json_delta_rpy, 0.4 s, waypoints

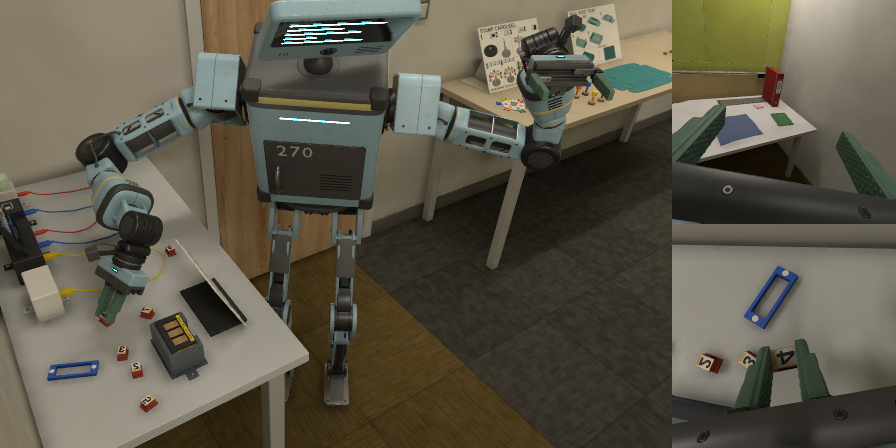R 532 -423 84, 50 -33 -80, -55 -83 0, 23. L 393 499 612, 99 8 -7, 7 -100 -5, 110. Camera 1394 81 994, -81 -1 -58, -5 100 5

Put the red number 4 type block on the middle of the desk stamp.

{"right": {"position": {"x": 7.0, "y": 60.2, "z": 20.0}, "rotation": {"roll": 0.3, "pitch": -0.3, "yaw": 29.5}, "grip": 0.00}, "left": {"position": {"x": 0.3, "y": -0.4, "z": -0.1}, "rotation": {"roll": 0.0, "pitch": 0.0, "yaw": 0.4}}}
